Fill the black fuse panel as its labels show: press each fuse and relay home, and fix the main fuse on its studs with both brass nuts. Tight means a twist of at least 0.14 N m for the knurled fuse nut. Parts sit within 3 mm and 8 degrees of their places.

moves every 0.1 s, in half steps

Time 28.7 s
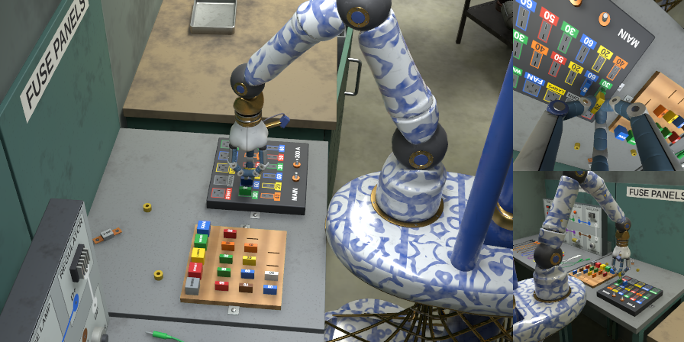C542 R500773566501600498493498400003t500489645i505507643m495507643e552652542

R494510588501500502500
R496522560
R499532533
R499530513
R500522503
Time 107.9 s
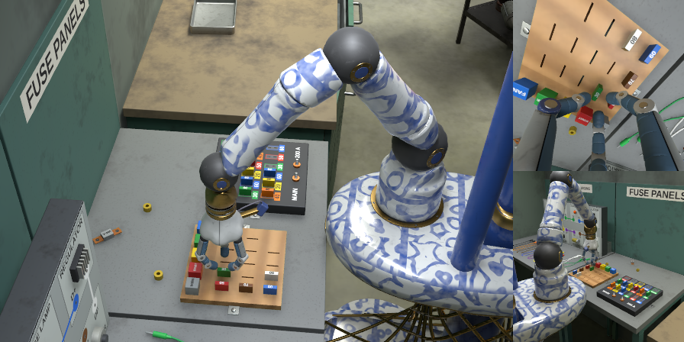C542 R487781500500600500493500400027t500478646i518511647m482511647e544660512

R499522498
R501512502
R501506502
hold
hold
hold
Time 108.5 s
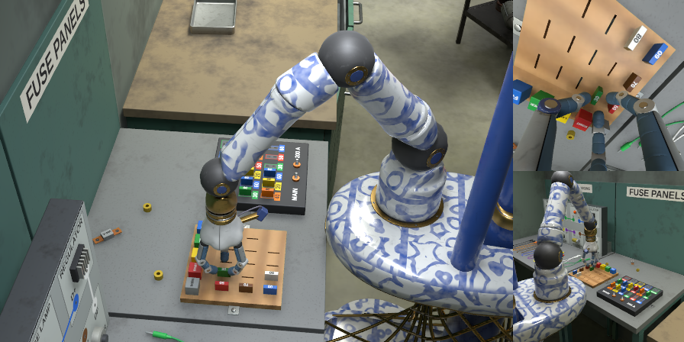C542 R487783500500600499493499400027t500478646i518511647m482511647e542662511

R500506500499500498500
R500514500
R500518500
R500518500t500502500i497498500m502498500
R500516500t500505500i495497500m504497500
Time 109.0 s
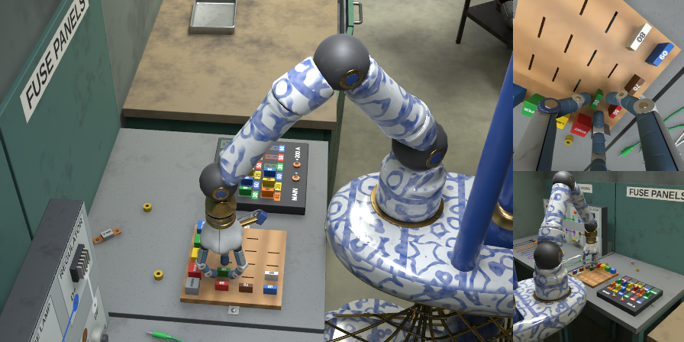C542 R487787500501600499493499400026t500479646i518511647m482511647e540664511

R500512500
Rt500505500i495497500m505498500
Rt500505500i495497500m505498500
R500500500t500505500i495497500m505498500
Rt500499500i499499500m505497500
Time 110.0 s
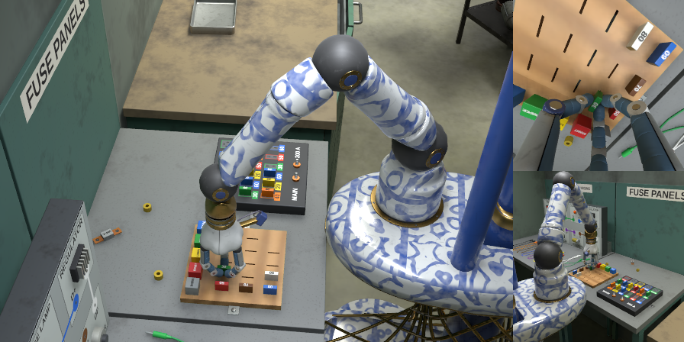C542 R487786500501600499493499400006t500484646i508505645m495505646e541663511

R503440508t500538471i461477457m537477456
R506440523t500536473m536477456
R510450542t500534474i464477459
R519470568
R527488586
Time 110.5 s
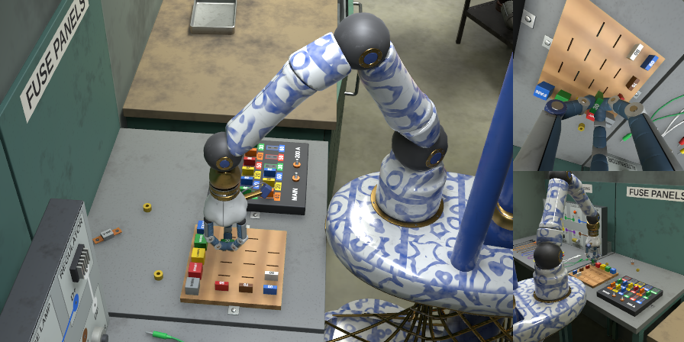C542 R490773509500600499493499400002t500487645i505505644m496505645e549656518

R531498598
R531500603
R533500604
R533500604
R531500606e512492531
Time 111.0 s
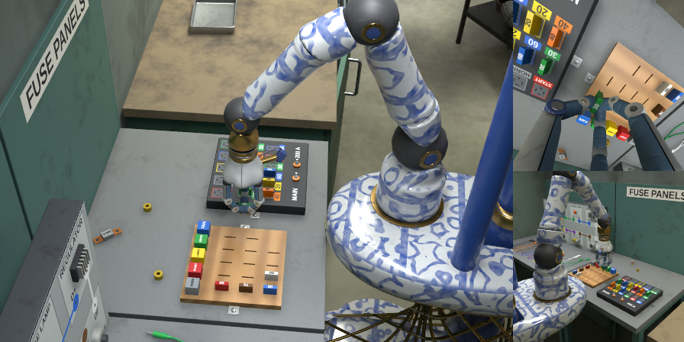C542 R498773536500600498493498400002t500487645i505505644m496505645e554651530

R531500606
R531498603
R533498604
R533500604503502500500
R531502603
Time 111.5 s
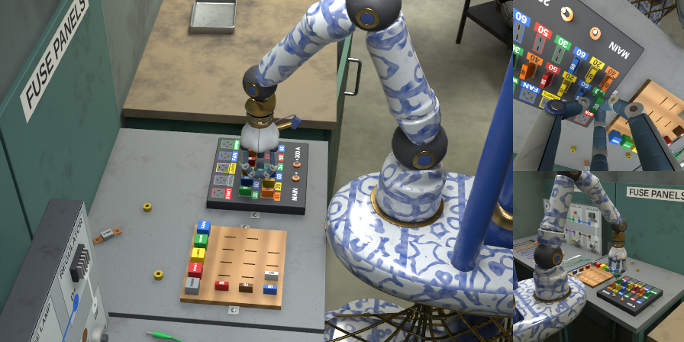C542 R507773565500600499493499400002t500487645i505505644m496505645e556651539

R528504598
R526508592
R518520563
R511532536
R505532514e473514510
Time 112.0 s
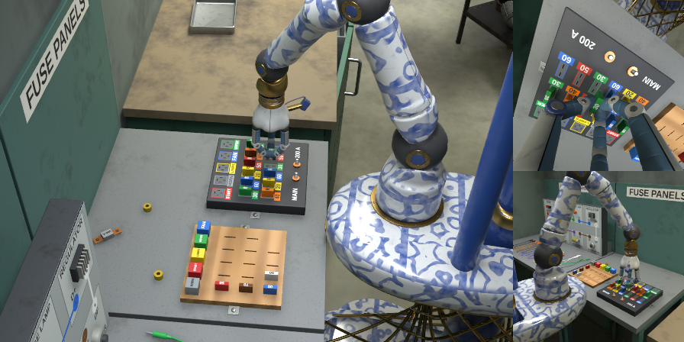C542 R513777585500600499493499400002t500487645i505505644m496505645e551653548

R502524503500500500500e481510504
R500514500e490506503
R500508500e494504502
hold
hold
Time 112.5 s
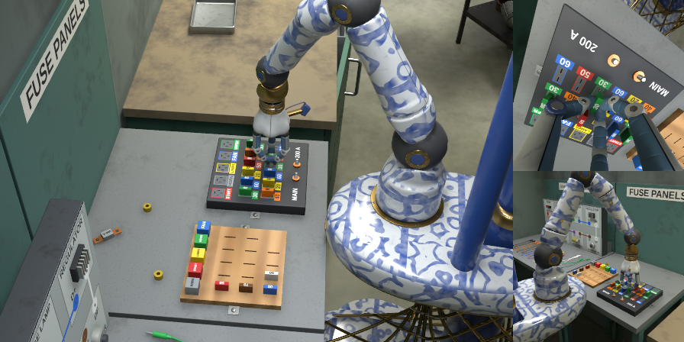C542 R513781585500600499493499400002t500487645i505505644m496505645e548655549

R500500500
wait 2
R499502498501500502500
R499504498
R499506498501502502500
R500508500
R500506500
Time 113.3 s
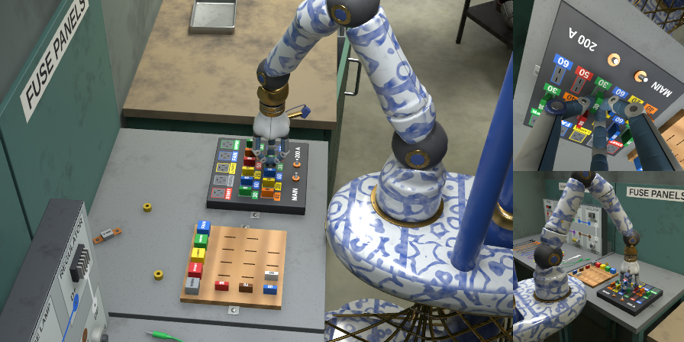C542 R513782585499600500492500400002t500487645i505505644m496505645e548655549

R500504500
hold
hold
hold
R502508499
R502514499
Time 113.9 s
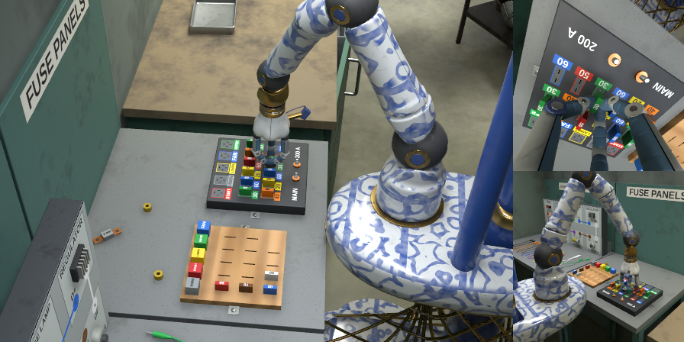C542 R513783585499600500492500400002t500487645i505505644m496505645e547656549

R500520500
R500522500
R500522500
R502522499m536476457
hold
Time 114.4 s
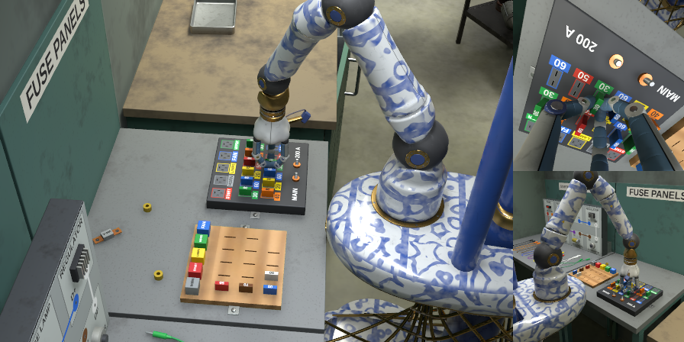C542 R513786585499600501492500400002t500488644i505506644m496506645e545657551

R500522497
hold
hold
R502512499
R502504499
R500500497
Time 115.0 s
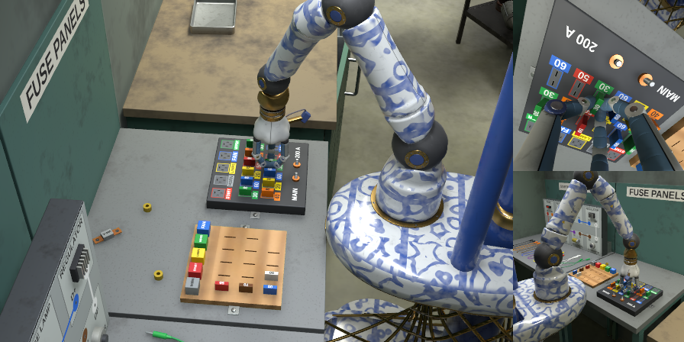C542 R513786585499600500492500400002t500488644i505506644m496506645e546657551

R500500497
hold
R502500499
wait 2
Rt500518490i479486483m522485482
Rt500501500i499500500m501500500
Rt500499500i501500500m499500500
R500500500t500499499i501501499m499501499
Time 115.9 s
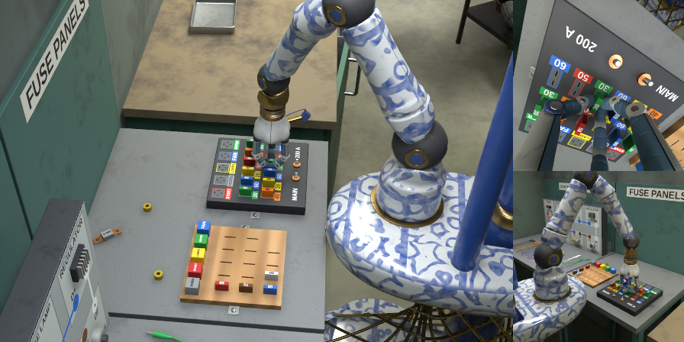C542 R513785585499600500492500400007t500485645i507507645m494507646e546657550

Rt500499499i501500499m499500499
Rt500499499i501501499m499500499
R500500500t500493501i508503501m491504501
Rt500491502i509503502m490504501
Rt500493502i509502502m490503501
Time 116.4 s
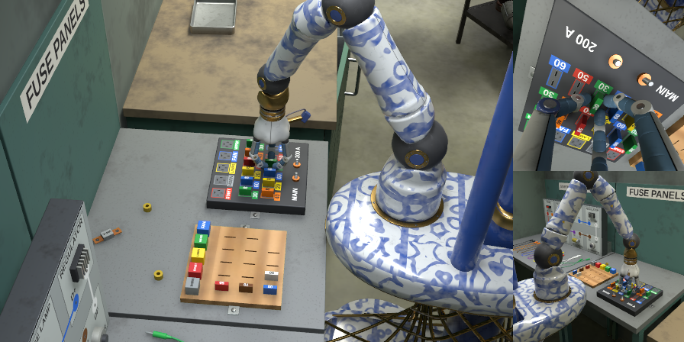C542 R513786585499600500492500400022t500477646i514510646m486510646e546657550

Rt500499501
Rt500502500
hold
hold
hold
R500494500
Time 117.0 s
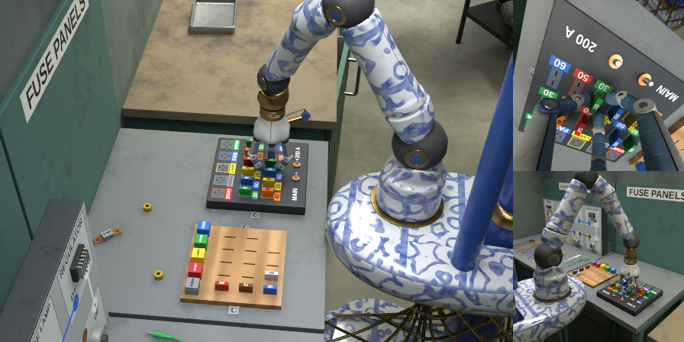C542 R513786585499600500492500400026t500478646i518510646m482511646e546657550

R500484500
R498472494
R497460485
R491458463
R482468434
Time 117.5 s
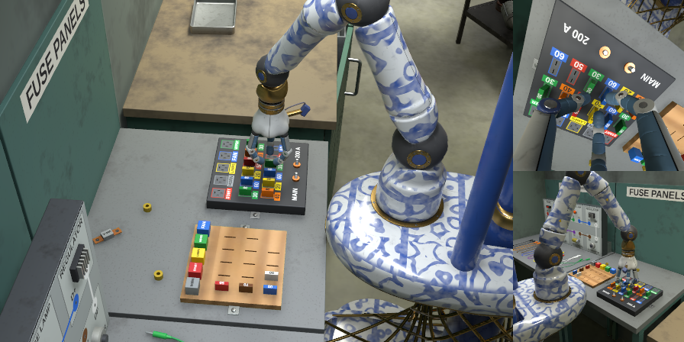C542 R511777579499600500492500400026t500478646i518510646m482511646e552653546

R473482411
R471492400499498498500
R471498398e500498456
R471500398
R472500395
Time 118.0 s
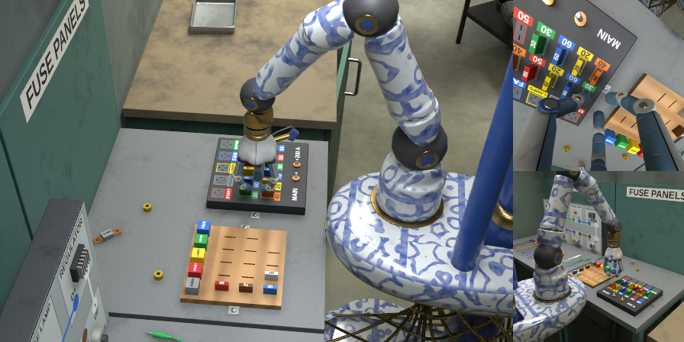C542 R504775552500600500492500400026t500478646i518510646m482511646e554651534

R470500396
R470500396
R470500396
R470500396497498500500
R471500393
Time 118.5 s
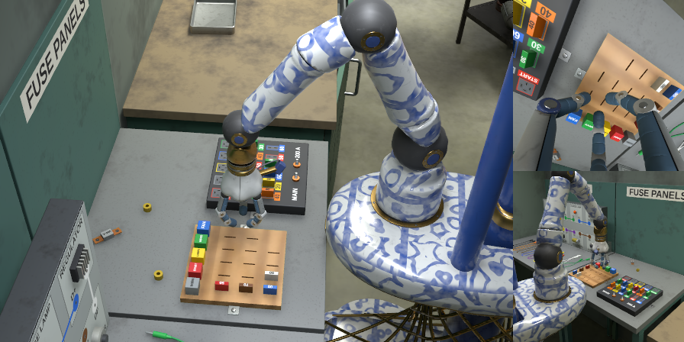C542 R496775524500600500493500400026t500478646i518510646m482511646e552653524

R469500394e485516452
R470500396e486520449
R471504398
R471508400
R477514416
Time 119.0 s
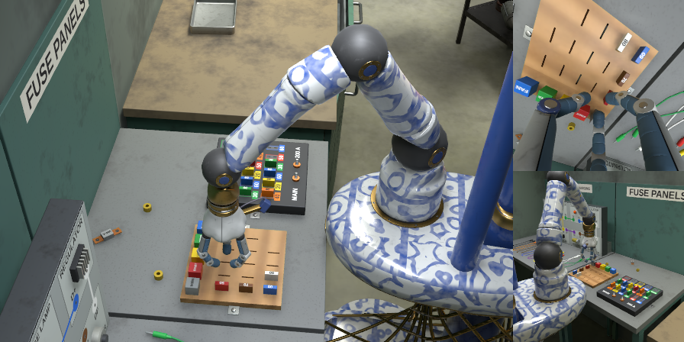C542 R488777496500600499493499400026t500478646i518510646m482511646e547659511

R485526444
R492530471
R496526488
R499518498
R500512503
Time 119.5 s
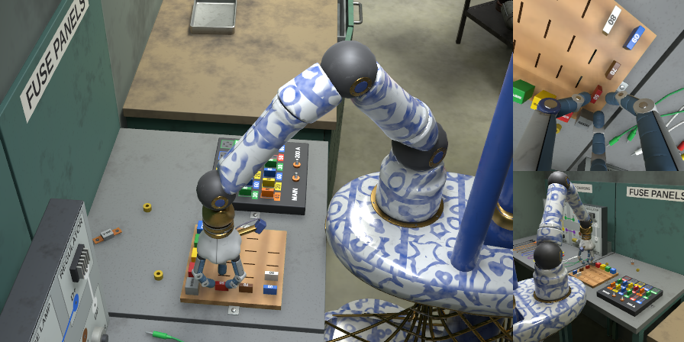C542 R486783491500600499493499400026t500478646i518510646m482511646e543663506

hold
hold
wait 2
R501506502
R503514500500500497500
R502518499
